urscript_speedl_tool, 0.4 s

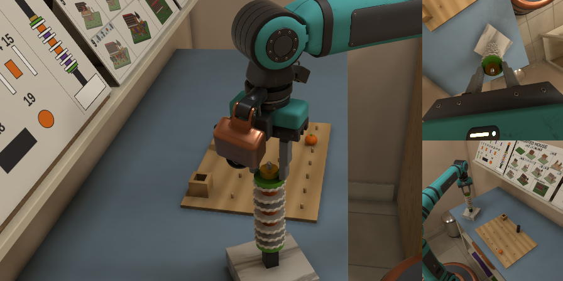R 60 489 708, -1 100 0, 89 1 -46, 40. Camera 1564, -4 52 85, 100 7 0

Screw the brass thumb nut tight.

speedl(in_tool([0.001, 0.000, -0.001, 0.01, -0.01, -1.97]), a=5)
rq_move(162)
